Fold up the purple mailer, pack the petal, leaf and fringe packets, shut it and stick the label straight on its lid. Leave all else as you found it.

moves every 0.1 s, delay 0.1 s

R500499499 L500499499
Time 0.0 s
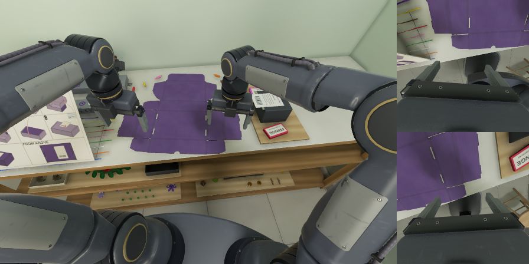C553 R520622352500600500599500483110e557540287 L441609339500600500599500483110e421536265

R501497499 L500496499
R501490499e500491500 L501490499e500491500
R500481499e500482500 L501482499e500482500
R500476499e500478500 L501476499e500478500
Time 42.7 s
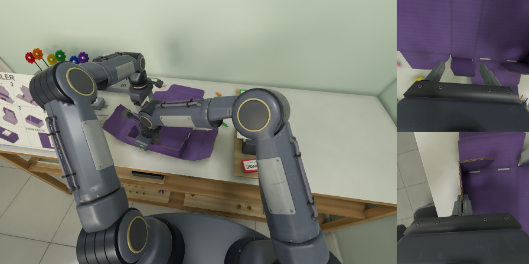C553 R442655351464593511529499596003e527567314 L436653400500600500471500404085e426564328

L499500494
L499498493
L498496493
L499495494
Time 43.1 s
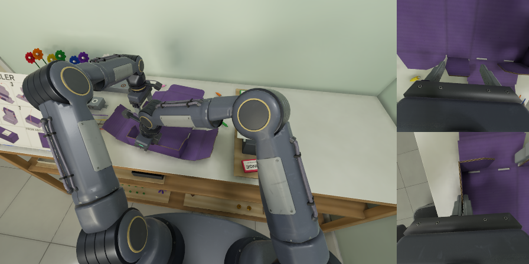C553 R442655351464593511529499596003e527567314 L435653398500600500471500404085e425563327

L499495493
L498494491
R501504499 L498493490
L498493489
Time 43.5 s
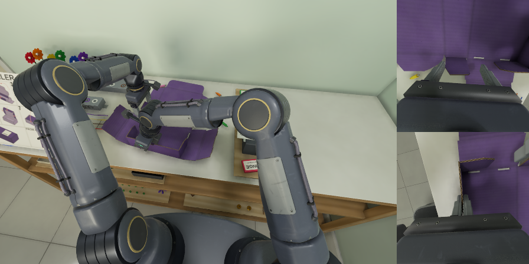C553 R441655351464593511528500596003e527567314 L435650395500600501471501404086e424560324

L497493487
L496494484
L496494483
L497497487
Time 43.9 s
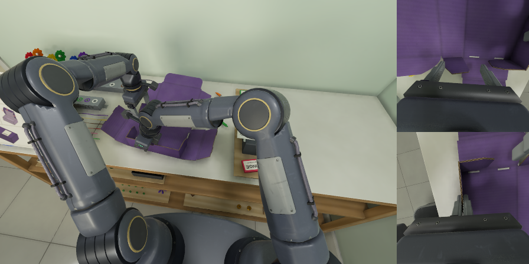C553 R441655350464593510528500596003e527567314 L434647391500600502471502404086e423556320

hold
hold
hold
L496501492
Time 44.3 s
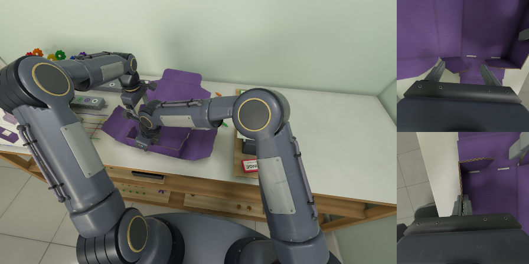C553 R441655350464593510528500596003e527567314 L433646390500600502471502404086e422555318

L494500488
L493500485
L494501483
L494503480
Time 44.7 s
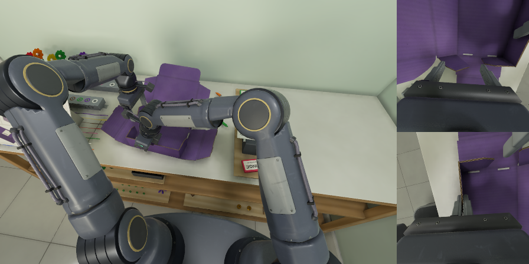C553 R441655350464593510528500596003e527567314 L431645387500600502471502404086e421553315

L494504479
L495507478
L496510478
L497514481
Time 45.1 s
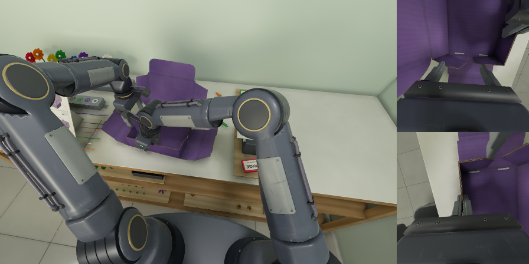C553 R441655351464593511528500596003e527567315 L429645380500600503471503404085e420550310

L498517484
L500516489
hold
hold
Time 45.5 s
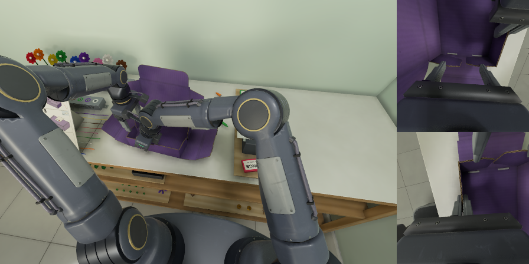C553 R441655351464593511528499596003e527567315 L428646376500600504471504404082e419548307

R501504501500502500523 L501513496496500500497
L501513495496500500491
L501513494
R502504502 L502512493
hold
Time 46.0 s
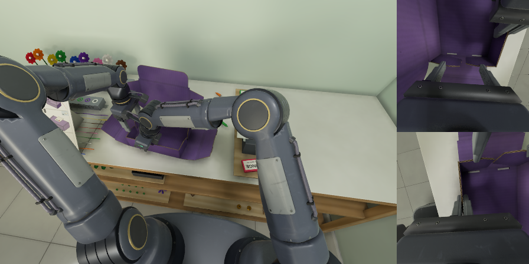C553 R441655351464593511528499596009e526567315 L428647375500600503471503404079e419548307

R501496499 L502510495
R503483498
R507469497
R514461496498503500500
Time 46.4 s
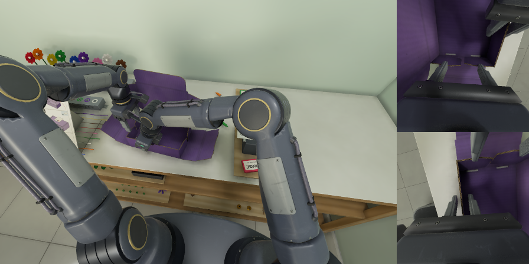C553 R442653351464593512529499596026e527566314 L428647374500600501471501404073e419548306

R519463496497508500500
R523475496496513499500
R529487495494519499500
R538495495491525499500
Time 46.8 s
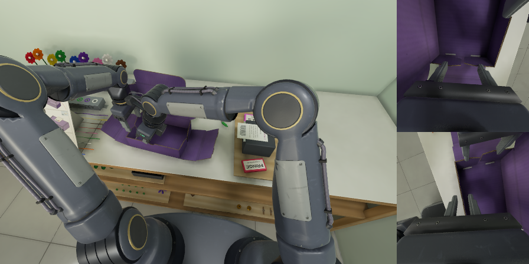C553 R450639350466593512540503592026e535557308 L428647374500600501471501404073e419548307

R545497494489531499497
R550497494488535499500
R550496494488535498500
R551497494487535498500
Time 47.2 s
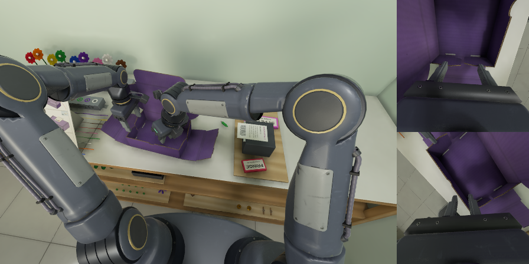C553 R468637348472595512576514563026e543548301 L428647374500600501471501404073e419548307

R552497494488535498500e523489485
R552498497490532498500e523491486
R552500501492528498500
R552502504493524498500
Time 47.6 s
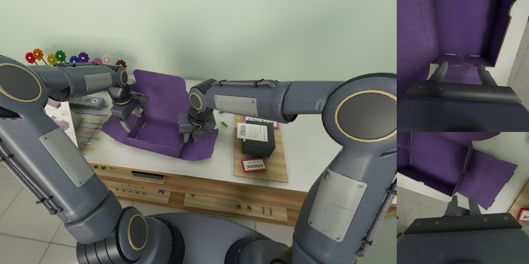C553 R491636346480598507597519514023e553543293 L428647374499600501471501404073e419548307

R550502506495520497500
R542502506496516497500
R533502504497512498500
R519501502499507499500
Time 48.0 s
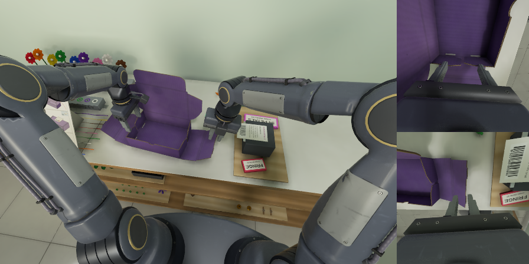C553 R512637348485599504597516481023e560542289 L428647374499600501471501404073e419548307

R508501501500503499500
R502500500
hold
hold
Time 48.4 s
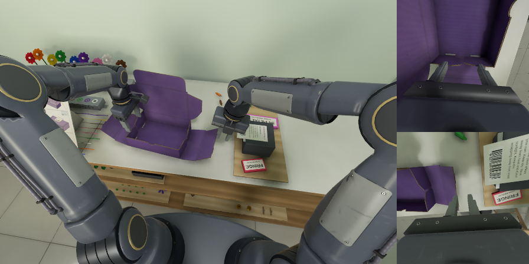C553 R518638349486599504596514474023e561541289 L428647374499600501471501404073e419548307

hold
hold
R499500500
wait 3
R501514498
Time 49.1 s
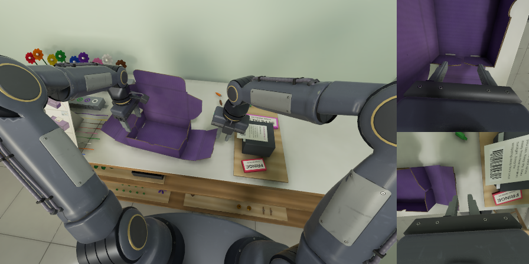C553 R517638349486599504596514475023e561541289 L428647374500600501471501404073e419548307

R501529498500501500507
R497535499500501503500
R490531502502501508523
R477517505504501514500 L501510496
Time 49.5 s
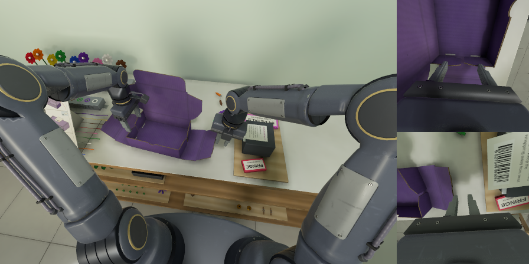C553 R517648349485599504595516474023e560544293 L428647374500600501471501404073e419548307

R464500509506500520516
R461492510506500522500
R460489511507500522505
R460492511506500521500
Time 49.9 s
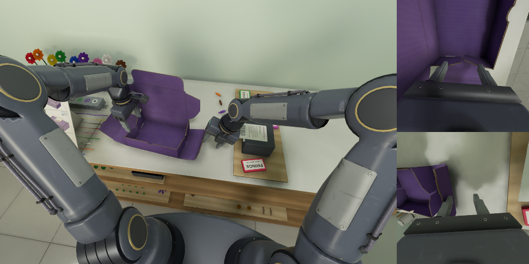C553 R505651353460591511588541475052e566549299 L428647374499600501471500404073e418548307

R464493510506500519500
R469493509505500518500
R472492508504500515493
R474493508502500507500
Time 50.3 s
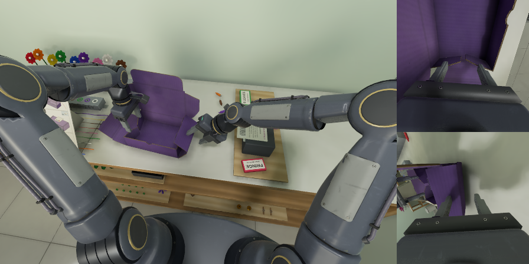C553 R489647357436574518572567480055e575558305 L428647374500600501471501404072e419548307

R476497507500500497500
R482504504496500486500
R490508501493500477500
R496509500492500472500
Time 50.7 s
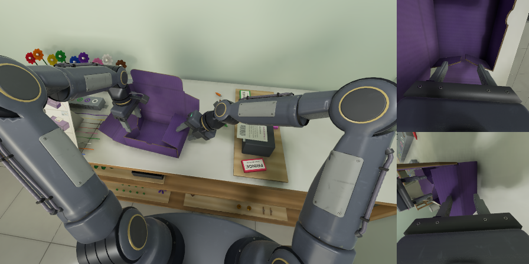C553 R479646360437576517573565479048e565557308 L428647374500600501471501404072e419548307

R498509500492500471497
R499510500496501471500
R501511501500501471500
R503510503508502474500
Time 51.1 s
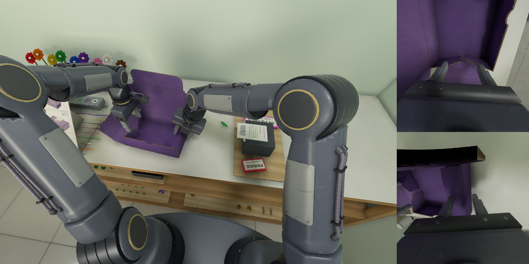C553 R478650360473596510592529474045e537552304 L428647374500600501471501404072e419548307

R505509505517503478497e452500477
R505508505522503482500
R505509505525502485500
R505509505527501489500
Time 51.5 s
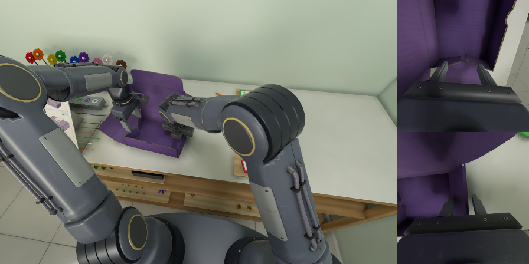C553 R479653362506595531596503473043e516552294 L429647374500600501471501404072e419548307

R505507505526500492479
R506503502517500495500
R508501500509500497471
R508500499
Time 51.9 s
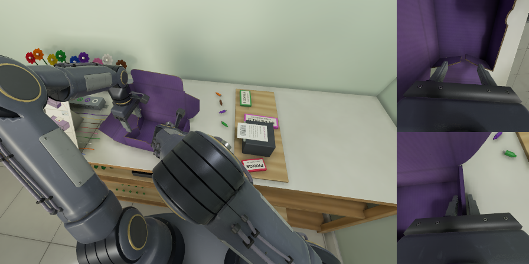C553 R481656364517577561596501473022e495557277 L429647374500600501471501404072e419548307

R509500498
R509499498
hold
hold
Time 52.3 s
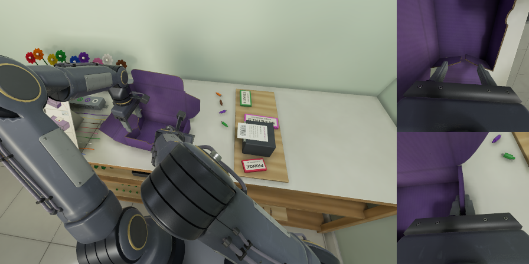C553 R482656364516575564597501474009e493558274 L429647374501600501471501404072e419548307

hold
hold
R506500499500501500504
R506503500
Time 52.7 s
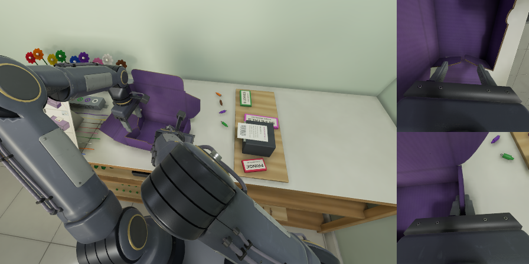C553 R482656364517575563596500474009e493558274 L429647374501600501471501404071e419548307

R505507501
R503509501
R502513502
R502517502
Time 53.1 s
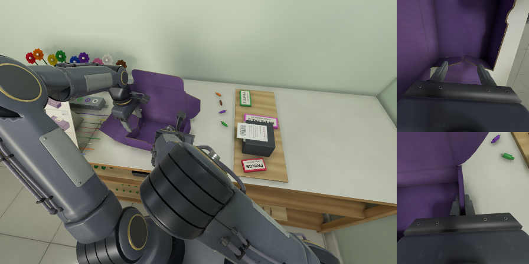C553 R482656365517575564596501474009e492558275 L429647374500600501471501404071e419548308

R501518503
R501518503
R501516503500501500504
hold
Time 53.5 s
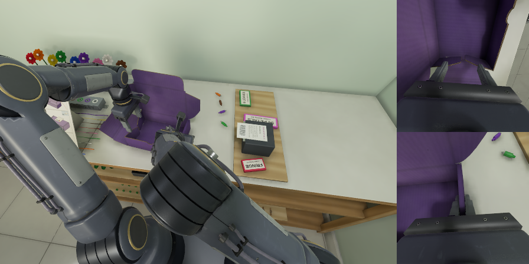C553 R481658365517576563596500474010e492559276 L429647374500600501471501404072e419548308

hold
R501514503501501500514
hold
hold
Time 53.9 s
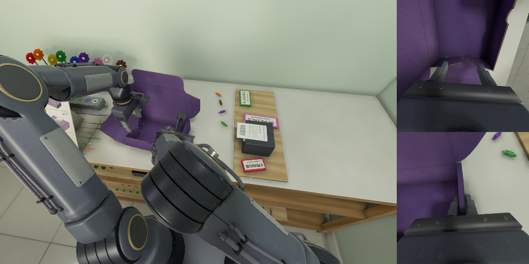C553 R481658365517576562596501473023e492559277 L429647374500600501471501404072e419548308

hold
hold
hold
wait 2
R501506503500501498500
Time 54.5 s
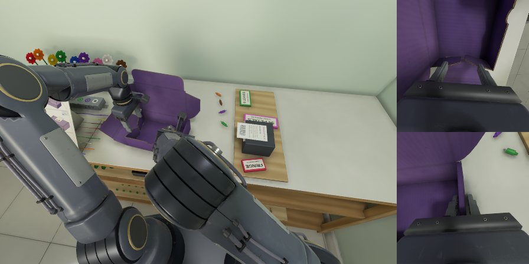C553 R481659365516577562596502474023e493559277 L429647374500600501471501404072e419548308

R501494500495501499500
R500486498490501502500
R499484496483501505500
R499488495478500506500
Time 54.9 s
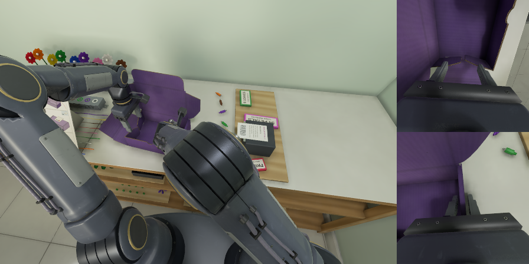C553 R481656364515583554596500473023e501554282 L429647374500600501471501404072e419548307

R498491495476500507500
R498494496481500506493 L498502498
L498487498
R499499498498499501500 L498476498500497500495
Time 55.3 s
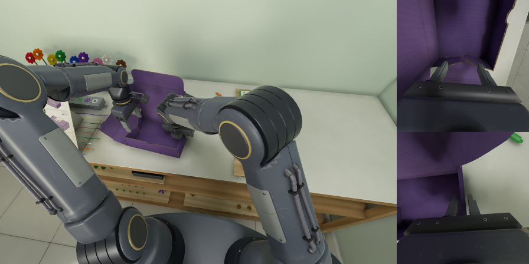C553 R481652362507597525596500472023e518552296 L429647373500600500471500404073e419548306

R500499497500500500494 L499474499499490499500
L498482500497483497485
R501500500500500500497 L496492501496477496500
R507500498 L495497501496473496489
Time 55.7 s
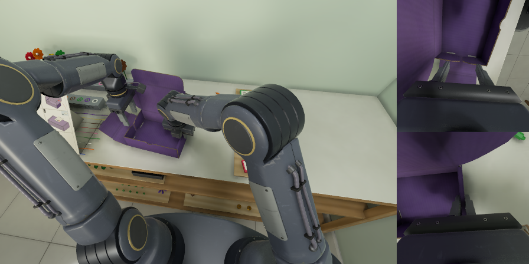C553 R481652361507597523596500473010e519552296 L428637373503600498485498401058e420546303

R517500494 L494497502496469495500
R525500492 L494497502495467495489
R527500492500500500497 L493498502495467495500
R526500492 L491499502495467496493
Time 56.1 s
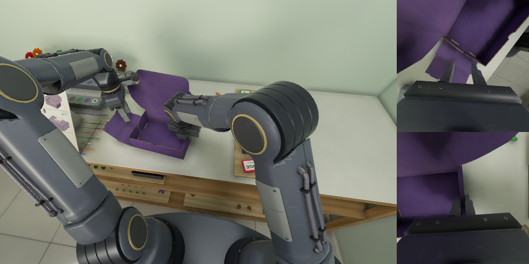C553 R487652359507597523596500473010e523550295 L425636374512599494530491405036e419547305

R526500492 L487499503496467498500
R520500493500500500497 L484501505496467501496
L479502506496466503500
R502500499 L478503506496469504497
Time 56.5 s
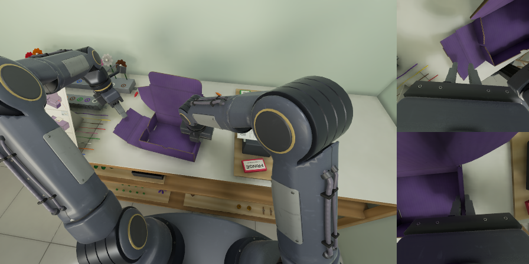C553 R497652357507597523596500473009e529546292 L419636376518598495573484433025e419548307

L478502506496471504500
L484501505497479503500
L492501502499489502500
L498500500500495502500
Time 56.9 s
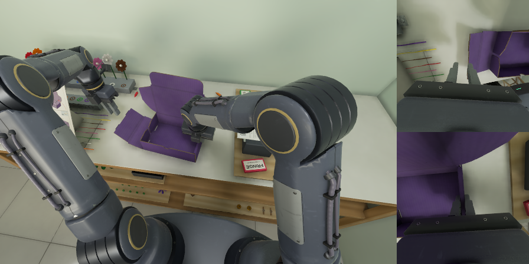C553 R498652356507597523596500473009e529546292 L410638379514599496594485469022e419550310

hold
L500499499500500500500
hold
hold
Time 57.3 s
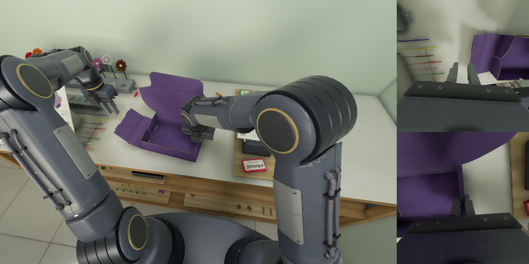C553 R498652356506597523596500473009e529546292 L409638379513599497595486474022e419550310

L500514499
L500528498500500499510
L506531496499499495500
L515525494497499491524
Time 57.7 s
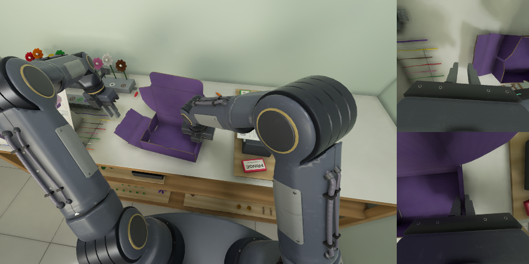C553 R498652356507597523596500473009e529546292 L409644379514599496595485473022e418552312

L527513491495500484500
L537500489495500479531
L539495488495500478500
L542494488494500478508
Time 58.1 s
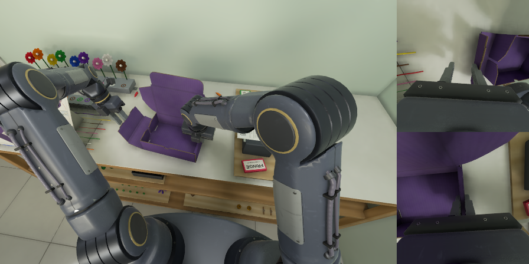C553 R498652356507597523596499473009e529546292 L418650376535593491590464476047e415557315

L542497489494501479500
L535495490495500481500
L532493490496500483500
L529492491497500487493
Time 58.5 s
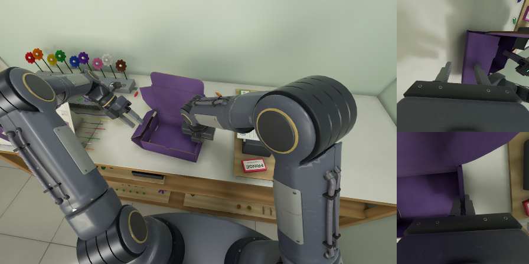C553 R498652356507597523596499473009e529546292 L434648372561577484575436480055e411560316

L526495492499500496500
L523498493501500506492
L516503495505500517500
L508507497507500524500
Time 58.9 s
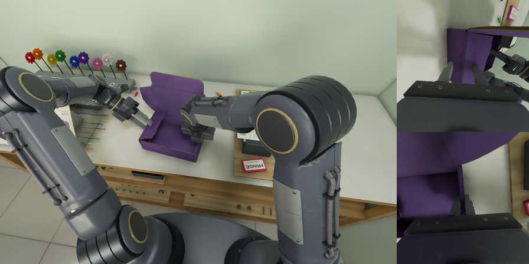C553 R498652356507597523596499473009e529546292 L445646369567572482570431481047e412558315

L504509498507500528500
L503509499508500528500
L502509500511499525500
L501508501515498522497
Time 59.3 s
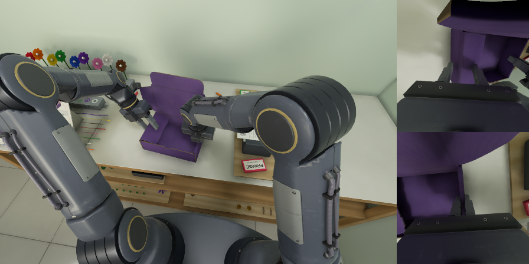C553 R498652357507597523596500473009e529546293 L448649368535593491590464476047e422549310

L500507504521498516500
L501506506526498510500
L501506506527498503500
L500507507528499498496
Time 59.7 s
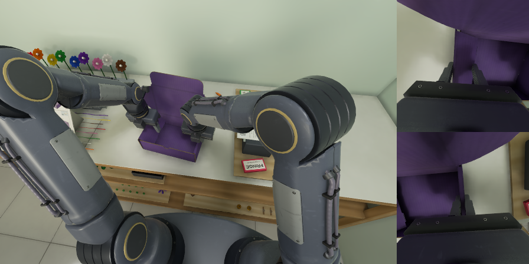C553 R497652357507597523596500473009e529546293 L448653370510597521596495474044e429542302

L500507507527499495500
L500505506526500494481
L498502505518500495500
L497500502509500498490
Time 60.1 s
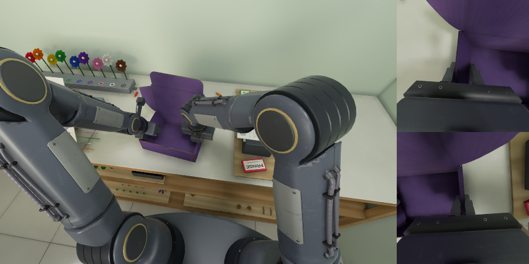C553 R498652357507597523596500473009e529546293 L448656373515581557597500474028e428541300

L496500502504499500490
L496499502501499500490
L497499502500499500490
L498499502501499501491
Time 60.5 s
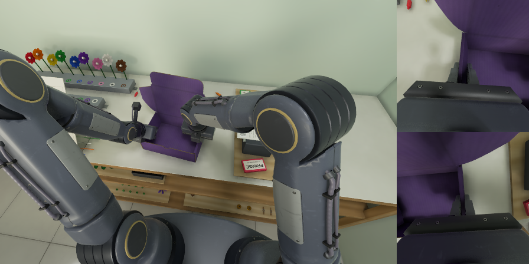C553 R497652357507597523596500473009e529546293 L446656373518576563596499474018e426542301

L498499502501500501492
L499499501501499501493
L499499501501499501493
L500499501501499500493
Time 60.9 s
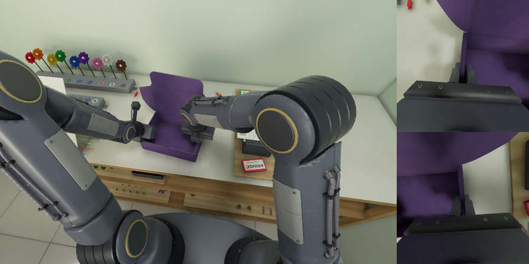C553 R497652357506597523596500473009e529546293 L446656374517576563596500474013e425543301

L500499500501499500494
hold
hold
hold
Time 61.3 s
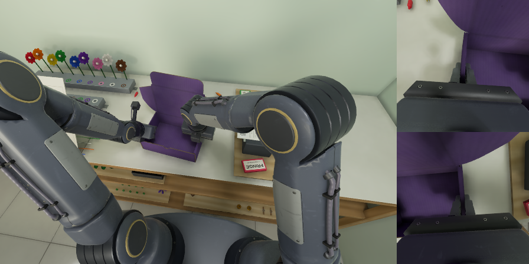C553 R498652357507597523596500473009e529546293 L446656374518576563596499474010e425543301

hold
hold
L501502501501499501504
L501506501
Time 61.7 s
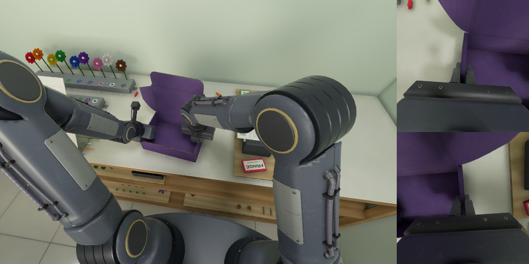C553 R498652357507597523596500473009e529546293 L446656374518576563596499473009e425543301

L501510501
L501513501
L501515501
L502517502
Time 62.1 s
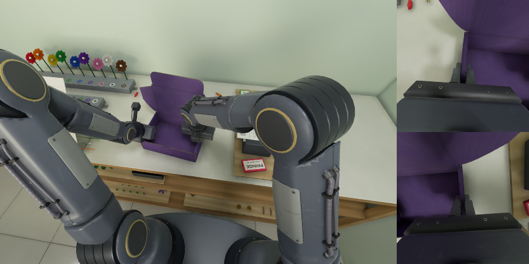C553 R498652357507597523596500473009e529546293 L446657375518575564596500473009e425543303

L502516502
hold
L502513502
hold
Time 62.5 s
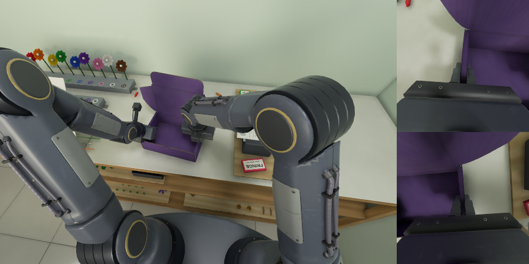C553 R498652357507597523596500473009e529546294 L445658375517576562596501473010e426544305

R500500499500500500517 L502513502501499499515
hold
hold
hold
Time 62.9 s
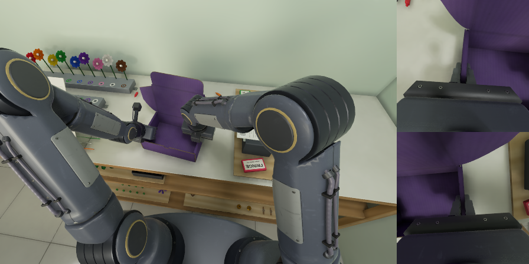C553 R498652357507597523596500473009e529546294 L445658375517576562596500473009e426544305

hold
hold
hold
hold
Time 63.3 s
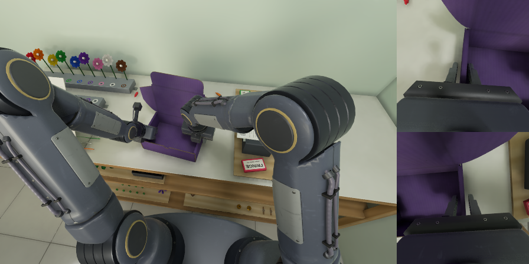C553 R497652357507597523596500473026e529546294 L445659374517578561596500473024e426544305

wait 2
R500497500500500500503 L502509503
R500483499497499501500 L501500501500499500500
R503469496494500502504 L501489499495499501500
R516465490493505503500 L500476497490499503500
